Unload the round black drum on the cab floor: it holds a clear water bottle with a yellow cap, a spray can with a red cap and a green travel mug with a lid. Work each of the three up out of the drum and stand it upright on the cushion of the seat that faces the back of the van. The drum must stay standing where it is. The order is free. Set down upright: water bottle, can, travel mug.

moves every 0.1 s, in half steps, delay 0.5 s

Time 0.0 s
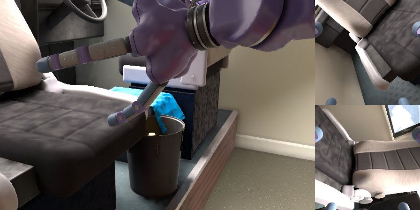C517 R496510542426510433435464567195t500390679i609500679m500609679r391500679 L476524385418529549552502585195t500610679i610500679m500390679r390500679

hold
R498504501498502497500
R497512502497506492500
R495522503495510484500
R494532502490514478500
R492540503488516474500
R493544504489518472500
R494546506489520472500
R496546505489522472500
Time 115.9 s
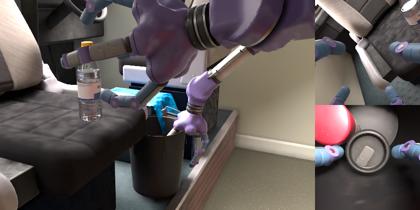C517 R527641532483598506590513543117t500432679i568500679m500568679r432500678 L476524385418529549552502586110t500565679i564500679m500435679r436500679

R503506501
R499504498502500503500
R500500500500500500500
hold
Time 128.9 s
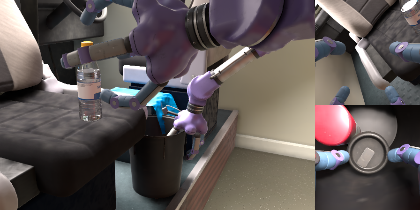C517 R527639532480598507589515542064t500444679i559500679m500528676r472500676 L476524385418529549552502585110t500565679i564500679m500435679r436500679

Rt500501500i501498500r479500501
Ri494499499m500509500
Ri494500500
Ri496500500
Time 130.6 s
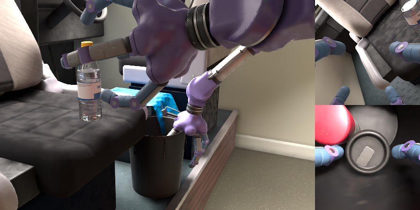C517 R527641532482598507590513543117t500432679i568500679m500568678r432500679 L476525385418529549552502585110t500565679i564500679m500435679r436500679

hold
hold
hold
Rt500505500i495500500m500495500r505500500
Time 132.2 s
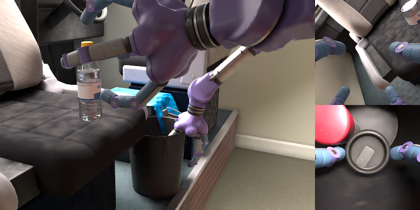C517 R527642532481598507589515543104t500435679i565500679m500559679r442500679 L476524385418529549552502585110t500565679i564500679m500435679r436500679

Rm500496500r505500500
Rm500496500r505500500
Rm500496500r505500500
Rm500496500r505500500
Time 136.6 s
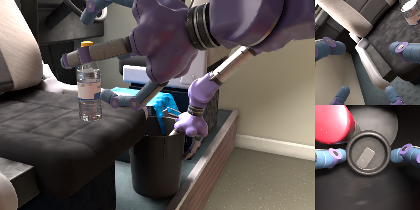C517 R527642532480598507589515543050t500440678i561503678m502510679r493498679 L476524385418529549552502585110t500565679i564500679m500435679r436500679

R500490500
R499490498
R499492498
R496492500i484498496r518504487
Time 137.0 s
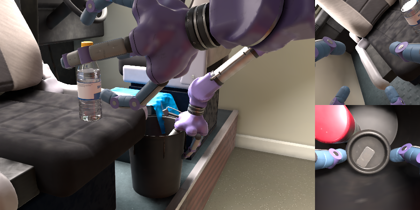C517 R528641532481598507589515543049t500440678i561502678m503509678r494497679 L476524385418529549552502585110t500565679i564500679m500435679r436500679

R498496501
hold
hold
hold
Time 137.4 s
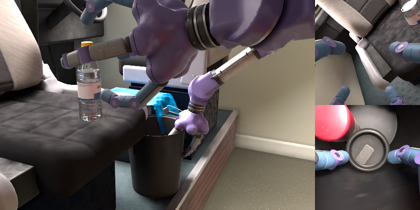C517 R528639532481598507589514542044t500444678i557502678m505507677r496496678 L476524385418529549552502585110t500565679i564500679m500435679r436500679

hold
hold
R498500501
R498502501m496484489r517504488
Rt500501500i493497498m496502497r498504497
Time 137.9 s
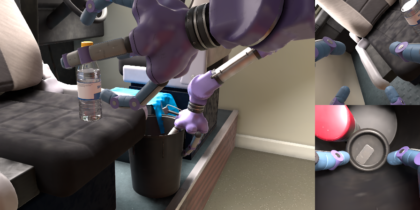C517 R528639532481598507589514542042t500445677i555503678m505507677r496496677 L476524385418529549552502585110t500565679i564500679m500435679r436500679

R497502499t500490501i507497500m496538504r460504505
R497500499t500484501i516496501m496561504r435504503
R502500499t500485501i519497501m498549502r447502502
R504498500i512499501m499534498r464501498
R503496501r484500498
R502496499i501500500
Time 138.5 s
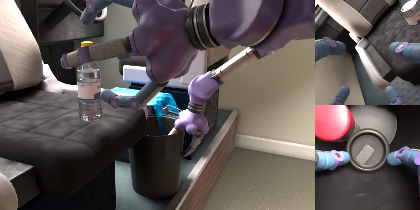C517 R528640532481598507589515543044t500445677i555504678m504508677r495496677 L476524385418529549552502585110t500565679i564500679m500435679r436500679

R502496499
hold
R500498500
hold
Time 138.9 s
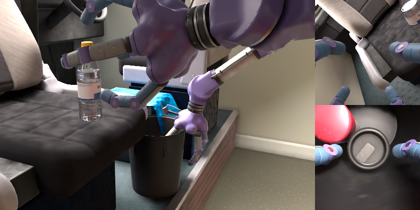C517 R527639532481598507589515543116t500428679i572500679m500564680r436500680 L476524385418529549552502585110t500565679i564500679m500435679r436500679

hold
R500500500
hold
hold
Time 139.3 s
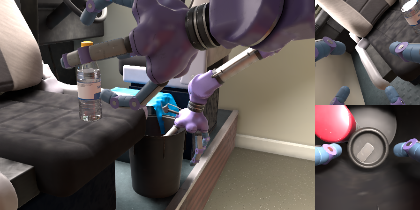C517 R528638532481598507589515543125t500428679i573500679m500572679r428500679 L476524385418529549552502585110t500565679i564500679m500435679r436500679

Lt500495502i499500501m500501501r501500501
Lt500476505i493499505m500507505r507499505
Lt500449502i480497509m499521509r521498509
Lt500430489i472495509m499529509r529497509
Lt500435477m499523505r523498505
Lt500458479i486498501
Li493499500r507499500
Lt500493495i494500499m500506500r506499499
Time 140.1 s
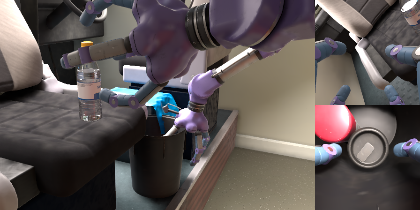C517 R528638532481598507589515543125t500428679i573500679m500572679r428500679 L476524385418529549552502585091t500549683i561499683m500438683r438499683

Lt500496496m500502500
Lt500504503i503500500m500496500r497500500
Lt500539522i533501502m500470500r466501502
Lt500579529i572503492m501431491r428503492
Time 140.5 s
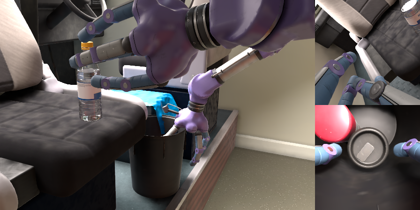C517 R528638532481598507589515543125t500428679i573500679m500572679r428500679 L476524385418529549552502585000t500475663i537495690m499463690r463497690

Lt500609516i585505479m501415478r414503479
Lt500616482i569504474m501431473r431503474
Lt500584469i539502479m500460477r461501479
Lt500544474i520501486m500482487r480501486
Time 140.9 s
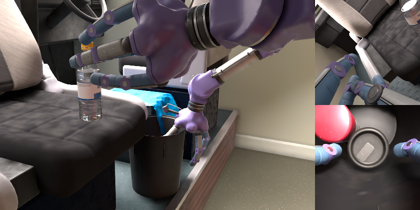C517 R528638532481598507589515543125t500428679i573500679m500572679r428500679 L476524385418529549552502585000t500476664i536495690m499461691r464496690

Lt500516488
Lt500510492i505500496
hold
hold
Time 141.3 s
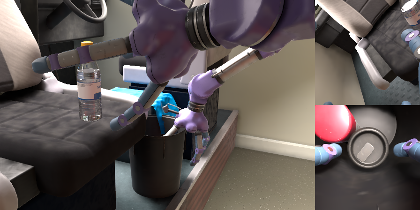C517 R528638532481598507589515543125t500428679i573500679m500572679r428500679 L476524385418529549552502585195t500609679i625500672m500373671r375500672

Lt500485512i489500505m500510505r511500505
Lt500486512i487500507m500513507r513500507
Lt500488510i487500508m500512508r512500508
Lt500490507i488500509m500510507r511500508
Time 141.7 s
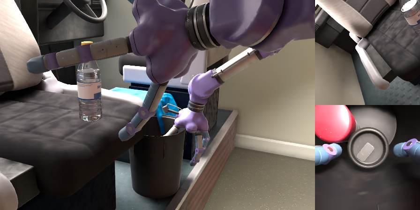C517 R528638532481598507589515543125t500428679i573500679m500572679r428500679 L476524385418529549552502585195t500637660i638500662m500363662r362500662

Lt500491506i488500509m500513509r513500509
Lt500491505i487500508m500514508r515500508
Lt500492504i485500505m500514506r514500505
Lt500493503i485500503m500513503r513500503
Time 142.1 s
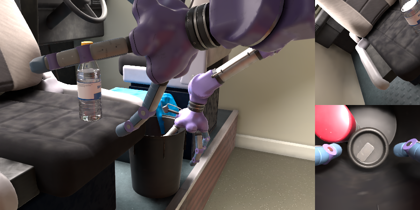C517 R528638532481598507589515543125t500428679i573500679m500572679r428500679 L476524385418529549552502585195t500624670i628500667m500372667r372500667

Lt500494501i489500501m500510501r512500501
Lt500494500i488500500m500512500r513500500
Lt500494500i489500500m500511500r512500500
Lt500491500i489500500m500511500r512500500
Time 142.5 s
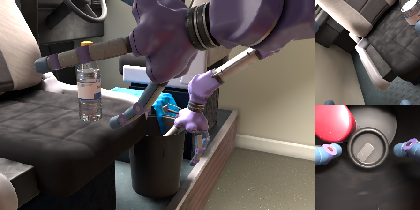C517 R528638532481598507589515543125t500428679i573500679m500572679r428500679 L476524385418529549552502585195t500613677i613500677m500387677r387500677

Lt500490500i489500500m500511500r512500500
Lt500490500i489500500m500511500r512500500
Lt500491500i489500500m500512500r512500500
Lt500491500i489500500m500512500r512500500
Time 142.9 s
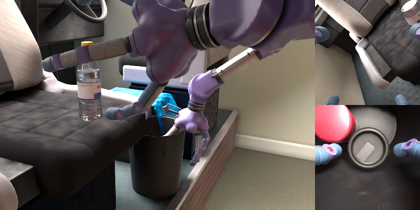C517 R528638532481598507589515543125t500428679i573500679m500572679r428500679 L476524385418529549552502585181t500604679i595500679m500403679r405500679

Lt500491500i489500500m500512500r512500500
Lt500490500i488500500m500512500r510500500
Lt500490500i495500500m500505500r505500500
Lt500490500i495500500m500505500r504500500
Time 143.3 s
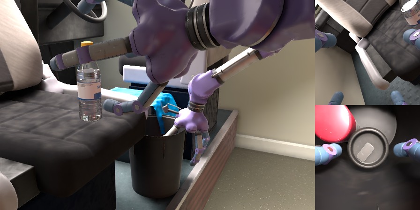C517 R528638532481598507589515543125t500428679i573500679m500572679r428500679 L476524385418529549552502585155t500591679i582500679m500417679r419500679

Lt500491500m500504500
Lt500499500i497500500m500503500r503500500
Lt500492499i485500498m500515498r514500498
Lt500495500i499500500m500501500r500499500
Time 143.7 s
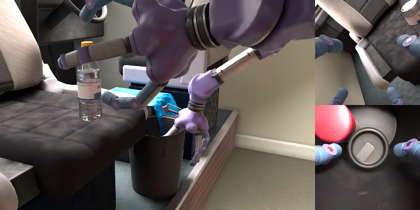C517 R528638532481598507589515543125t500428679i573500679m500572679r428500679 L476524385418529549552502585128t500579679i568500679m500431679r433500679

Lt500495500
Lr493500501
Li503500500
hold
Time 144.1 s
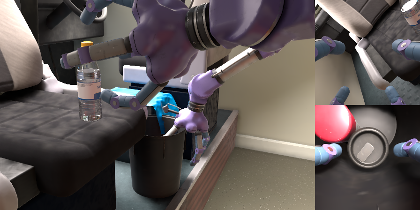C517 R528638532481598507589515543125t500428679i573500679m500572679r428500679 L476524385418529549552502585116t500571679i565500679m500435679r436500679

hold
R498506501t500502500i498500500m500498500r502500500
R497510502t500506499i492500499m500492499r508500499
R494512502t500503500i496500500m500496500r503500500
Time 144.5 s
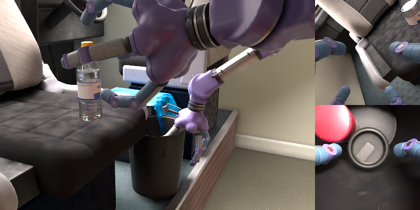C517 R528638532481598507589515543125t500428679i573500679m500572679r428500679 L476524385418529549552502585109t500565679i564500679m500436679r436500679

R496510500501500502500t500508500i489500499m500489499r511500499
R498510501t500499500i502500500m500502500r498500500
R500510500t500505500i496500500m500495500r505500500
R498506501t500511501i489500501m500489501r512500501
R500504500t500512500i488500500m500488500r512500500
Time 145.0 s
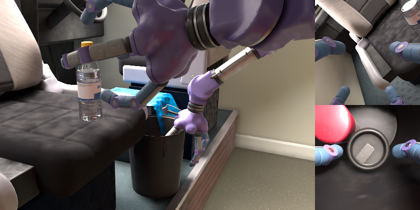C517 R527639532481598507589515543117t500432678i568500678m500568679r432500679 L476524385418529549552502585109t500565679i565500679m500436679r435500679

R503502498500500500500t500499500i502500500m500488500r512500500
R506504498m500488500r513500500
Rm500488500r512500500
Rm500488500r512500500
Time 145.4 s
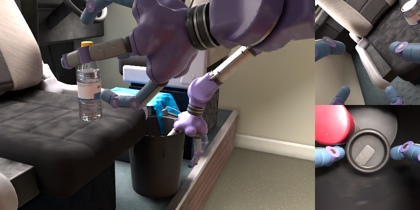C517 R526642532480598507589515543108t500436679i564500678m500563679r436500679 L476524385418529549552502586109t500565679i565500679m500436679r435500679

Rt500504500i495499500m500498499r502500499
Rt500509498i487499498m500495496r506500496
Rt500514497i480499496m500490494r511500494
Rt500513497m500489495r511500495
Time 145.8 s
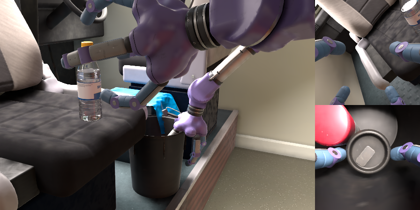C517 R526642532479597508589516543091t500437679i565501679m500547679r453500679 L476524385418529549552502585109t500565679i565500679m500436679r435500679

Rt500512498i483496497m500493498r507500498
Rt500506499i491493499m500503502r497500502
Rt500505500i494492500m500508504r493500504
Rm500507503r493500503
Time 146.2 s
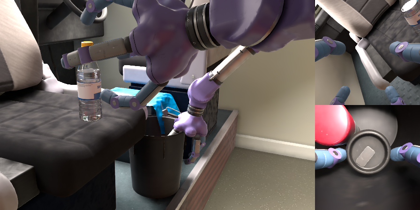C517 R526642532479598507589516543080t500439678i562502678m500539676r462500677 L476524385418529549552502585109t500565679i565500679m500436679r435500679

hold
R502500499
R502498499
R502496499
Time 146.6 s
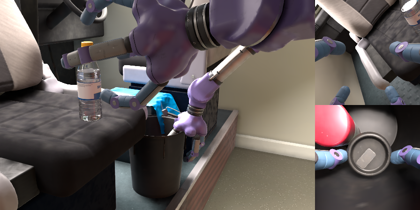C517 R526642532479597508589516543072t500441678i560505678m500533674r468500675 L476524385418529549552502585109t500565679i565500679m500436679r435500679

R502496499
R498494501
hold
R498496501i492495499
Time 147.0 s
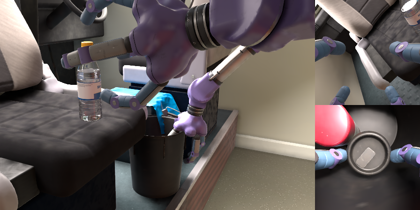C517 R526642532479598508589516543078t500440679i561503679m500538677r463500677 L476524385418529549552502585109t500565679i565500679m500436679r435500679

Rt500507499i490496499m500498500r503500500
hold
hold
hold
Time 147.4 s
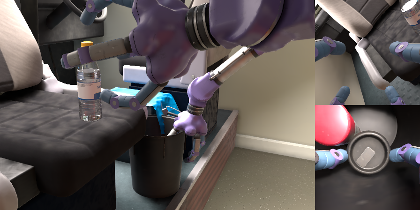C517 R526641532480598507589515543076t500442679i560502679m500538677r463500677 L476524385418529549552502585109t500565679i565500679m500436679r435500679

R497498499t500505499i493496499
R497496499t500502500i497498500
Rt500499500i501500500m500501500r499500500
Rt500497500i503500500m500503500r497500500
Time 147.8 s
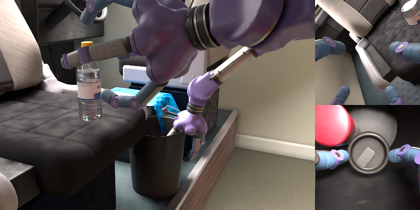C517 R526640533480598507589515543074t500443679i559502679m500536677r465500677 L476524385418529549552502585109t500565679i565500679m500436679r435500679

R500502500t500495500i505500500m500506500r494500500
R504504500t500486500i514499500m500525502r475500502
R504506500i514498500m500529502r469500502
R504508500499500498500t500495499i507498499r475500501
R503506501i498499499m500512500r486500500
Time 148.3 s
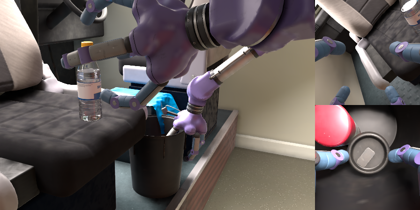C517 R526640532480598507589515543074t500443679i560502680m500536677r466500677 L476524385418529549552502585109t500565679i565500679m500436679r435500679

R503506501t500501500
hold
R500502500
hold
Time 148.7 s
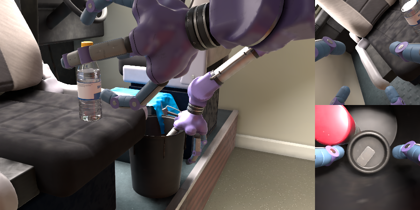C517 R527641532480598507589515543107t500430679i571501680m500557678r445500679 L476524385418529549552502585109t500565679i565500679m500436679r435500679

R502502499
hold
hold
Rt500506500i494499500m500494500r506500500
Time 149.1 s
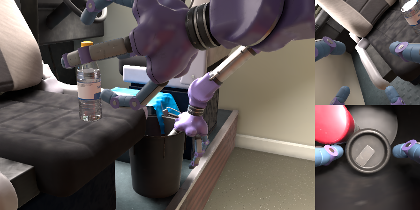C517 R527642532480598507589515543118t500431679i570501679m500568678r431500679 L476525385418529549552502585109t500565679i565500679m500436679r435500679

Rt500512500i488499500m500488500r512500500
Rt500512500i488500500m500488500r512500500
Rt500500499i501500500m500488500r512500500
Rt500498499m500489500r512500500
